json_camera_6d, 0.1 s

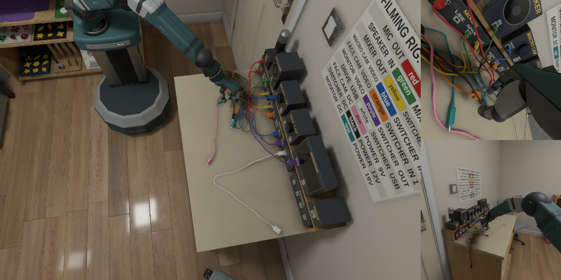R 88 -174 1083, 1 65 76, 98 16 -14, 17, tips 15 24 124, 16 70 125, 6 43 74. Base. Camera 996, 4 -38 -92
{"arm": {"position": [0.088, -0.174, 1.083], "rotation": [0.212, -0.746, 0.631, 0.977, 0.158, -0.141], "gripper": 0.017, "thumb": [0.015, 0.024, 0.124], "index": [0.016, 0.070, 0.125], "middle": [0.006, 0.043, 0.074]}, "base": [0.000, 0.000, 0.000]}

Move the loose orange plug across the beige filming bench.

{"arm": {"position": [0.104, -0.169, 1.091], "rotation": [-0.032, -0.647, 0.762, 0.999, -0.020, 0.025], "gripper": 0.017, "thumb": [0.015, 0.024, 0.124], "index": [0.015, 0.070, 0.125], "middle": [0.006, 0.043, 0.074]}, "base": [0.000, 0.000, 0.000]}
